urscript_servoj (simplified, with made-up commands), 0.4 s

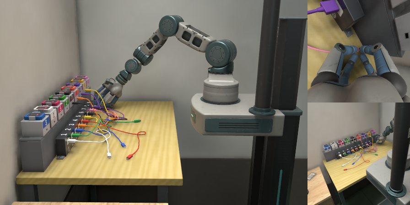R joints 97 -70 57 85 -23 -1 52, 622 -313 25, 68 9 -72, 27 -95 13, 15, tips 0 -17 158, 17 0 157, 0 17 158, -17 0 157. Torso joints 594. Base. Camera 267 1257 479, 5 -96 -27, -100 -5 0
servoj([1.6968, -1.2297, 1.0006, 1.4921, -0.3992, -0.0165, 0.9095])
rq_move(230)
set_thumb([0.000, -0.017, 0.158])
set_index([0.017, 0.000, 0.157])
set_middle([0.000, 0.017, 0.158])
set_ring([-0.017, 0.000, 0.157])
set_torso([0.594])
set_base([0.000, 0.000, 0.0000])

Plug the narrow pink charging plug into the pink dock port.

servoj([1.6650, -1.3422, 0.9243, 1.6325, -0.1311, -0.1540, 1.2145])
set_middle([0.000, 0.017, 0.157])
set_ring([-0.022, 0.000, 0.160])
